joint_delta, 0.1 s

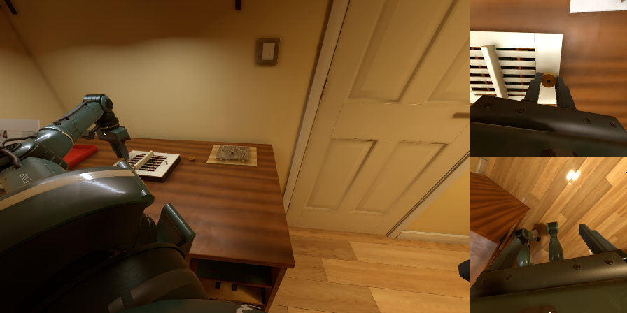R joints 111 45 -89 114 -70 98 -109, 384 -163 167, 0 0 -100, 0 -100 0, 110. L joints 106 108 -92 58 78 -100 153, 145 772 58, -1 -1 -100, -41 91 0, 27. Torso joints 250. Base. Head 45 34. Camera 92 62 417, 59 59 -56, 71 -71 0

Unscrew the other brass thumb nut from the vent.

L512499500500490492507494 B500500500
